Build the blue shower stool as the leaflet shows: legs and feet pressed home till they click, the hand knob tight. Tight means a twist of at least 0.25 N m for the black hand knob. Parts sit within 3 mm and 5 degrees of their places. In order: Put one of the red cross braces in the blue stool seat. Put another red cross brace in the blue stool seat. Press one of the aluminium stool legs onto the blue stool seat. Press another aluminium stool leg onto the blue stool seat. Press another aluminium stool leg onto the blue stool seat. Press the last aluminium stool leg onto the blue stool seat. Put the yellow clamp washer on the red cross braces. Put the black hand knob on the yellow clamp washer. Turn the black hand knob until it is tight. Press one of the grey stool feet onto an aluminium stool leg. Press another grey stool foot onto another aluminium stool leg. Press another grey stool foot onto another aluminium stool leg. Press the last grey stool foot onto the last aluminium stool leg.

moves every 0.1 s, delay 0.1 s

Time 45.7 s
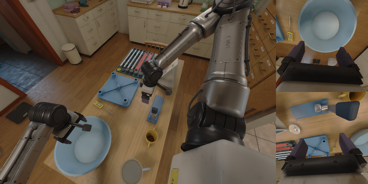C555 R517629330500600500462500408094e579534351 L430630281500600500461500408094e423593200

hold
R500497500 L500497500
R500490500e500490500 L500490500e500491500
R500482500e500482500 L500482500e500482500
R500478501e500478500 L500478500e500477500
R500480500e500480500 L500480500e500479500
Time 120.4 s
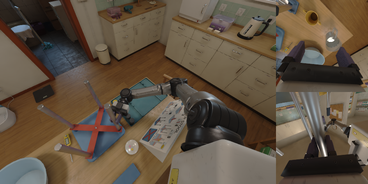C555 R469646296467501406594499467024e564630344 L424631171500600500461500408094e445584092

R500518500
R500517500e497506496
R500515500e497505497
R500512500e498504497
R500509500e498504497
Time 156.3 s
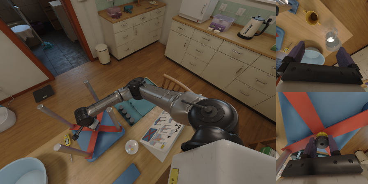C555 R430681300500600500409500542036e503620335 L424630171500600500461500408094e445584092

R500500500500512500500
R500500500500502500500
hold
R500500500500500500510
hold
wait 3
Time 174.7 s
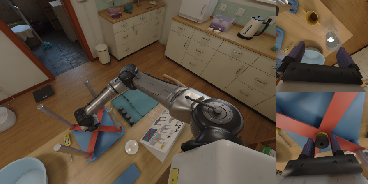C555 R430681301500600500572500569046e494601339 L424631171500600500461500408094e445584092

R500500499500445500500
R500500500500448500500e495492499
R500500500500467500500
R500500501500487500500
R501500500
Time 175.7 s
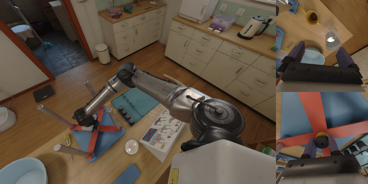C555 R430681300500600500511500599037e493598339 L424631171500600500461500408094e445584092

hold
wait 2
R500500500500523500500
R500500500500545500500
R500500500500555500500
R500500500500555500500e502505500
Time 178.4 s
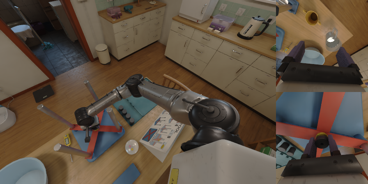C555 R430682300500600500404500473036e501616336 L424631171500600500461500408094e445584092

R500500500500555500500
R500500500500552500500
R500500500500533500500
R500500500500513500500
hold
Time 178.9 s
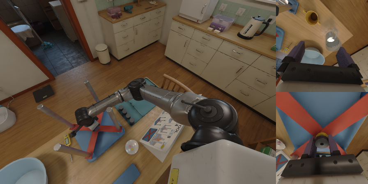C555 R430681301500600500419500559036e504622334 L424630171500600500461500408094e445584092

hold
R500500500500500500510
hold
hold
hold
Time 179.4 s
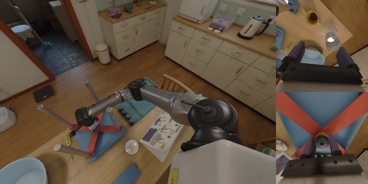C555 R430681300500600500419500559045e504622334 L424630171500600500461500408094e445584092

R500500500500496500500
R500500500500478500500e496493502
R500500500500458500500
R499500500500448500500
R500500500500446500500
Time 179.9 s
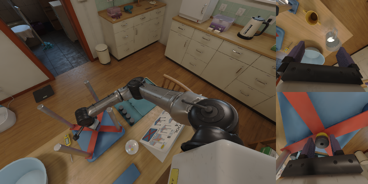C555 R430682300500600500403500523046e503620335 L424631171500600500461500408094e445584092

R500500500500446500500e494488504
R500500500500446500500
R500499500500446500500
R501500500500446500500
R500500500500446500500e495489502
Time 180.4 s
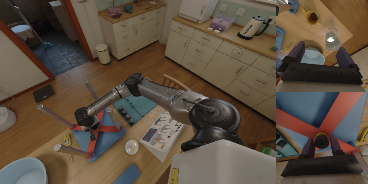C555 R430681300500600500427500432046e500614337 L424630171500600500461500408094e445584092

R500500501500446500500
R500499500500446500500
R500500500500446500500
R500500500500446500500e494490501
R500500500500446500500
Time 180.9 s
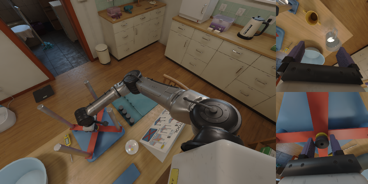C555 R430682300500600499516499401046e499610338 L424631171500600500461500408094e445584092

R500500500501446500500
R500500500500446500500
R500500500500446500500e495491501
R500500500500446500500
R500499500500446500500
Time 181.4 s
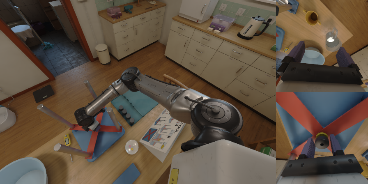C555 R430682301500600500591500458046e496605338 L424630171500600500461500408094e445584092

R500500500500446500500
R500500500500446500500e496492500
R499500500500446500500
R500500500500446500500
R500500500500450500500
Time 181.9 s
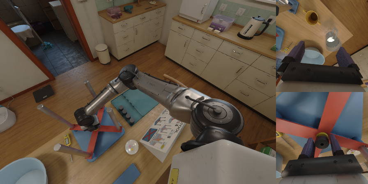C555 R430681301500600500585500553046e494602338 L424630171500600500461500408094e445584092

R500500499500468500500
hold
R500500500500498500500
R501500501500500500481
hold
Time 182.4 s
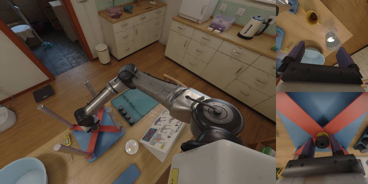C555 R430681300500600500559500581046e494601338 L424630171500600500461500408094e445584092

R500500500
hold
hold
hold
hold
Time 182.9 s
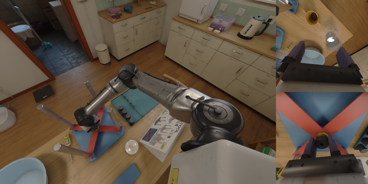C555 R430681300500600500559500581036e494601339 L424630171500600500461500408094e445584092

hold
R500500500500519500500e500499500
R500500500500537500500
R500500500500546500500
R500500500500546500500
R500500500500546500500e502504500
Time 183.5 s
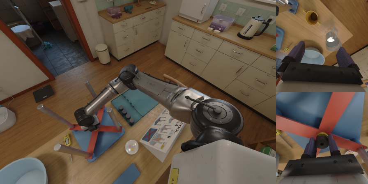C555 R430682300500600500591500541036e494602339 L424631171500600500461500408094e445584092

R500500500500546500500
R500500500500546500500
R500500500500546500500
R500500500500546500500
R500500500500543500500e501504499
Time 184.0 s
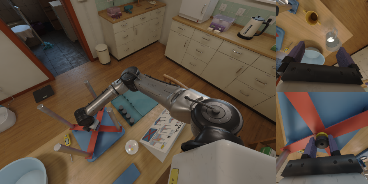C555 R430682300500600500592500461036e496605338 L424631171500600500461500408094e445584092

R500500500500528500500
hold
hold
hold
R500500500500505500500
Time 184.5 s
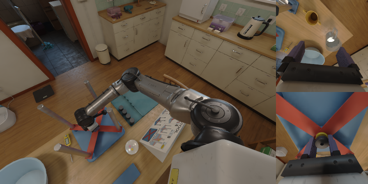C555 R430682300500600500574500433036e497606338 L424631171500600500461500408094e445584092

R500500500500509500500
R500500500500511500500
R500500500500511500500
R500501500500512500500
R500501500500512500500
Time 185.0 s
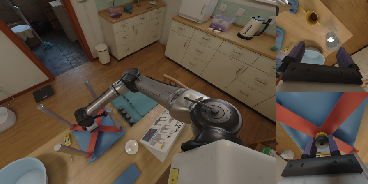C555 R430682300500600500563500423036e497607338 L424631171500600500461500408094e445584092

R500501500500512500500
R500501500500512500500
R500501500500512500500
R500501500500511500500
R500501500500509500500
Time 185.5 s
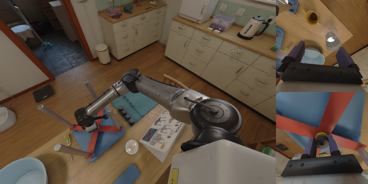C555 R430682300500600500547500412036e497608338 L424631171500600500461500408094e445584092

R500501500500506500500
R500501500500505500500
R500501500500505500500
R500501500500505500500
R500501500500505500500
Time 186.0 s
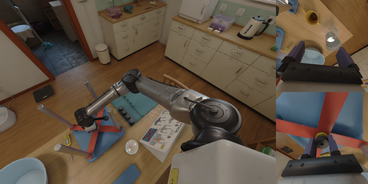C555 R430682300500600500539500408036e498609338 L424631171500600500461500408094e445584092

R500501500500506500500
R500501500500506500500
R500501500500505500500
R500501500500505500500
R500501500500506500500
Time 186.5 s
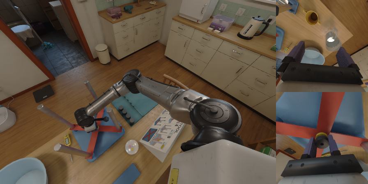C555 R430682300500600500534500406036e498609338 L424631171500600500461500408094e445584092

R500501500500506500500
R500501500500506500500e499498500
R500501500500505500500
R500501500500506500500
R500501500500506500500
